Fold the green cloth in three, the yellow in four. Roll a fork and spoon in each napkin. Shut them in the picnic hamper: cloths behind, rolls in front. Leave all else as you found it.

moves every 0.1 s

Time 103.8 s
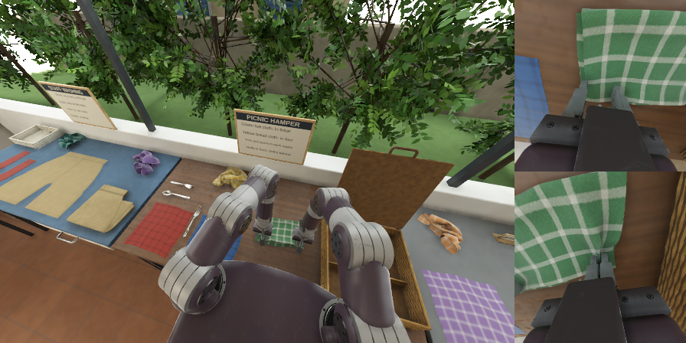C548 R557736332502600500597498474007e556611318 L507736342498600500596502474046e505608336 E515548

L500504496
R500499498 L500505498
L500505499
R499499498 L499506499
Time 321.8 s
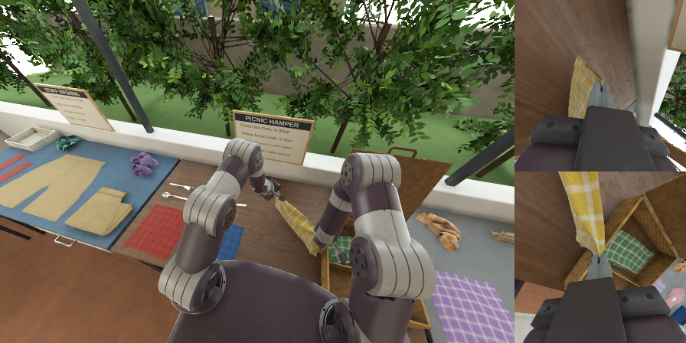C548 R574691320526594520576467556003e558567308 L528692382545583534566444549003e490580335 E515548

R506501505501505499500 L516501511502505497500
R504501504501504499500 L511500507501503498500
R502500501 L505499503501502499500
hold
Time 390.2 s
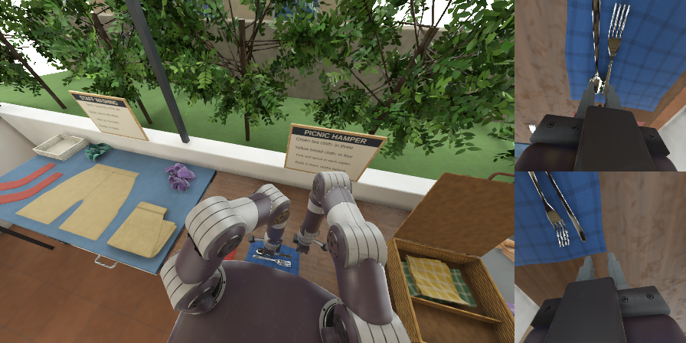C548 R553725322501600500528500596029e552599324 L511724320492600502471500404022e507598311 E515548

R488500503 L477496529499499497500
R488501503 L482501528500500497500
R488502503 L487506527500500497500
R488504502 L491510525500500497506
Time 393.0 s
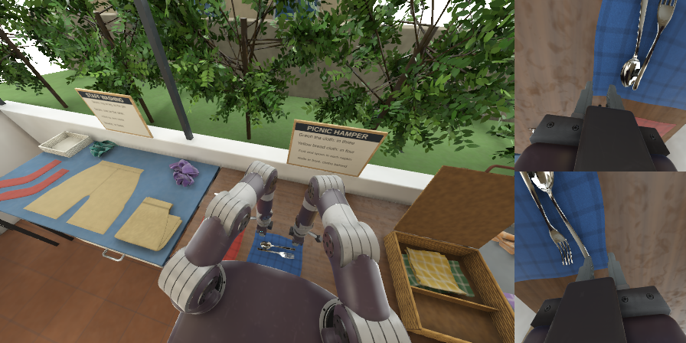C548 R551730333500600500528500596029e551604324 L507731345500600500472500404028e503604337 E515548

hold
R503502497 L495503499
R508507495 L491508500
R512513493 L488513500
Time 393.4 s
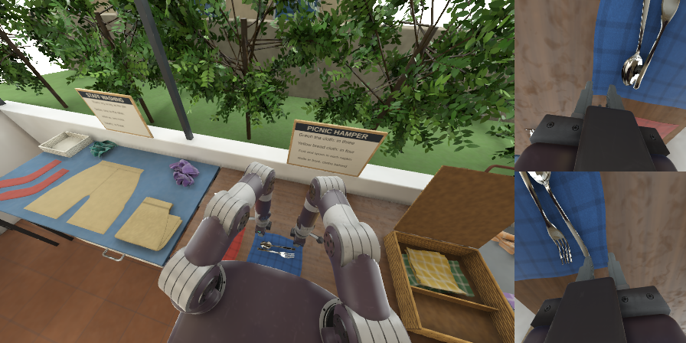C548 R553733332500600500528500596029e552606325 L505734346500600500472500404028e502606338 E515548

R512516493 L488515501
R508515494 L490516500
R504513497 L495514500
R501509498 L498509499
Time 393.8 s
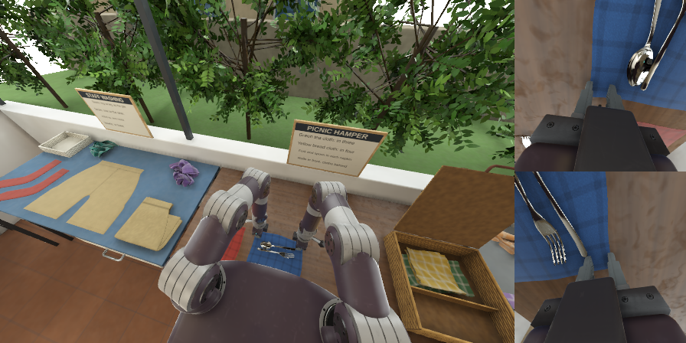C548 R556739330500600500528500596029e556612325 L502740346500600500472500404028e498613338 E515548

R500505499 L499504500
hold
hold
R500502499
hold
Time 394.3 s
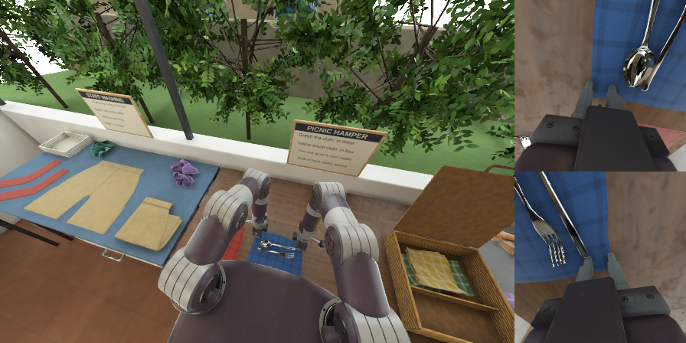C548 R556739331500600500528500596029e556613325 L502741347500600500472500404028e498614339 E515548

R500502499500500500495 L499501499500500500495
hold
hold
hold
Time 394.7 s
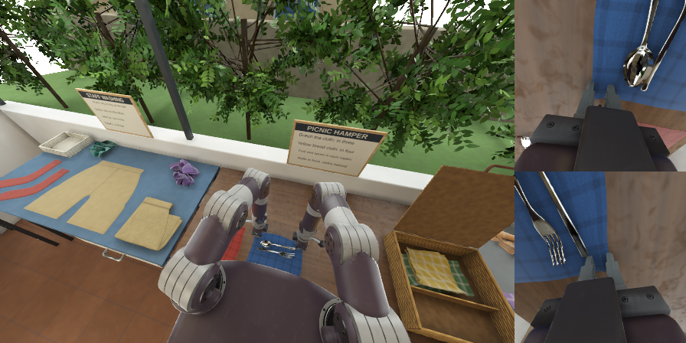C548 R556739331500600500528500596024e556613325 L502741347500600500472500404023e498614339 E515548

R500502499500500500496 L500501499500500500497
hold
hold
R500502499500500500496 L500501500501500500495
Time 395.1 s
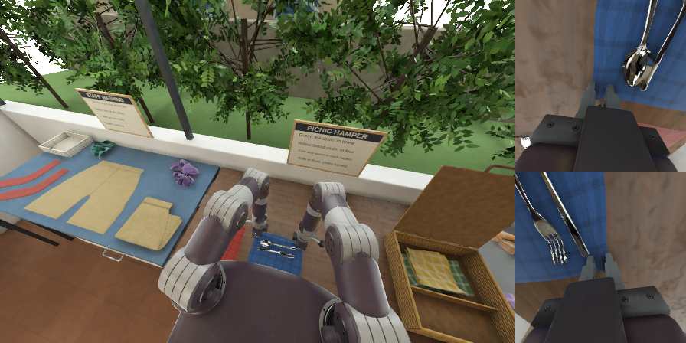C548 R556739331500600500528500596020e556613325 L502741347500600500472500404020e499614339 E515548

hold
hold
R500502499500500500496 L500501499500500500497
hold
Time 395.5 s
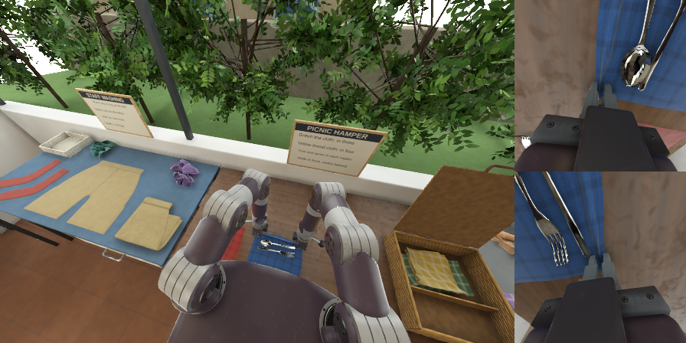C548 R556739331500600500528500596013e556613325 L502741347500600500472500404013e498614338 E515548

hold
hold
R500502499500500500494 L500501500500500500494
R500502499500500500494 L500501500500500500494
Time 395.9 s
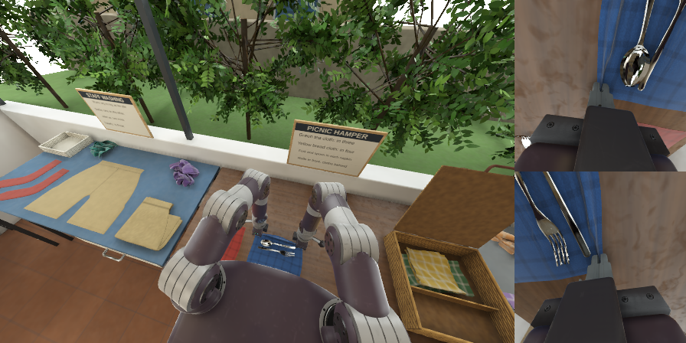C548 R556739331500600500528500596004e556613325 L502741347500600500472500404004e498614338 E515548

R500502499500500500495 L500501499500500500495
hold
hold
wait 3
R500500498501500500500 L499500499500500499500
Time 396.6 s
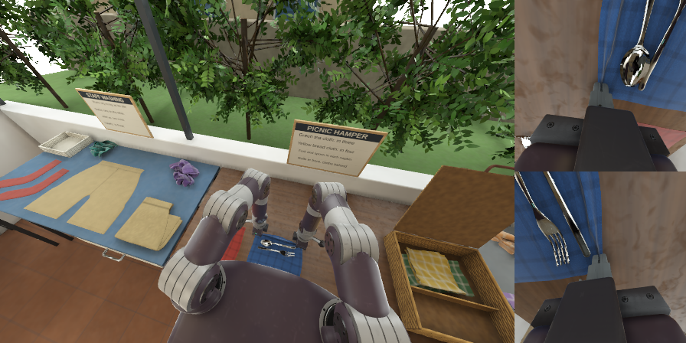C548 R556739331500600500528500596002e556613325 L502741347500600500472500404002e498614338 E515548

R500498498 L499498499501500498500
R500494498502500501500 L498494499502500498500
R500490498504500502500 L498490498502500497500
R500488497507500502500 L498488496505500495500
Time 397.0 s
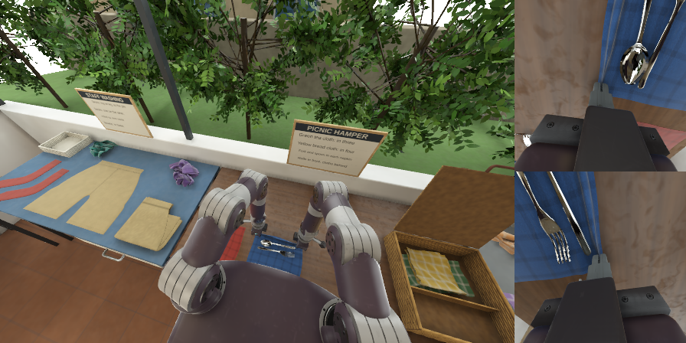C548 R556737330498600503528497596002e557611324 L502739346503600502472503404002e496612335 E515548

R500488495510499501500 L498487495507500493500
R499487493513499501500 L497487491510501492500
R498488490516499501500 L496489487512501490500e474498456
R498490488517499501500 L496492486513501489500
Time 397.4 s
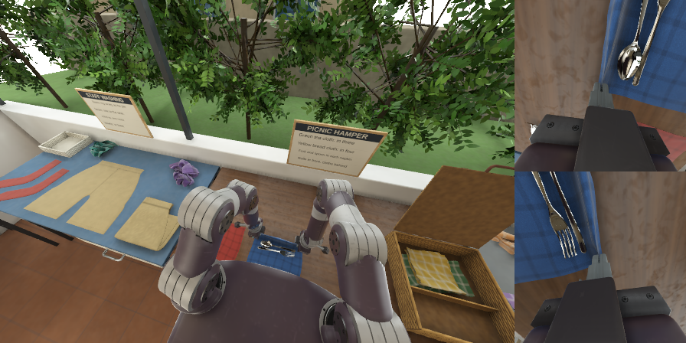C548 R556733328496598521527481594002e558608323 L501734344515598516472519406002e486609320 E515548

R498493488518498501500 L496494487513502489500
R499495489516498501500 L496496488512502491500
R499496490513498501500 L495497490510502493500
R499498492509499501500 L496499491508501495500
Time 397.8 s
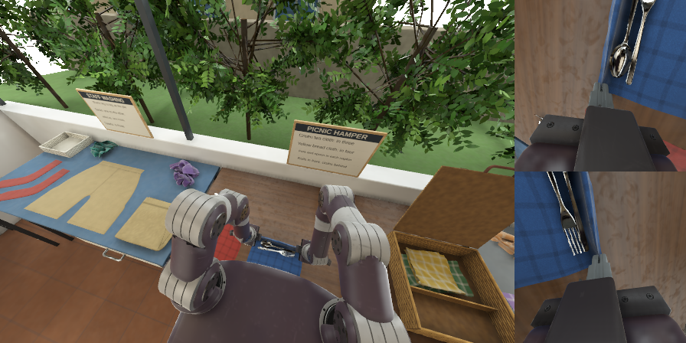C548 R554730324493591542525461589002e561614322 L500732340528591531474539412002e481610315 E515548

R499499493506499500500 L497500492505501496500
R500499496504500500500
L498500496501500499500
R501500499
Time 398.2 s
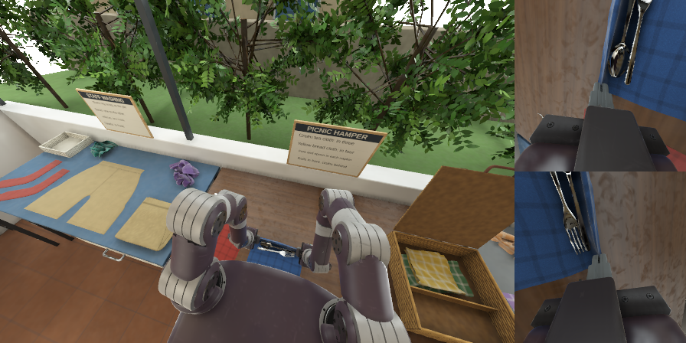C548 R554730322492588547525456586002e562617321 L500732339532588536475544414002e480611315 E515548

R501500499500500499500
hold
R501500499
R501500498501500500500 L498500497500500500500e501501504
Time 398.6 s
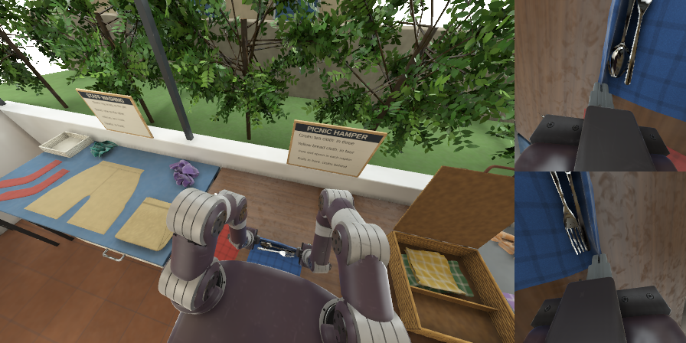C548 R554730322492588547525456586002e561617321 L500732339532587536475545414002e480612315 E515548

R501500497502500500500 L498500495501500499500e501502504
R500500494504499499500 L497500493503500498500e500505503
R499500491507499499500 L496500491506501497500e498508501
R498500487510499499500 L495501487508501495500e496513501
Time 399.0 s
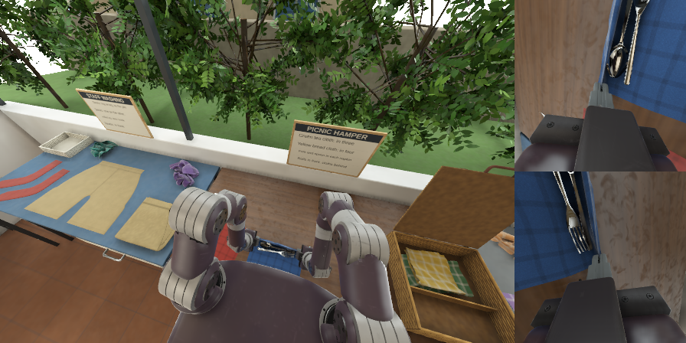C548 R553730320491585552524451584002e562620320 L499731337535585540476549417002e479613316 E515548

R497500485512498499500e501516495 L495501484510501494500e495519501
R497501484513498498500 L495501483511502494500
R497502483513499498500 L494502484511502494500
R498503485511499498500 L495504485509501495500
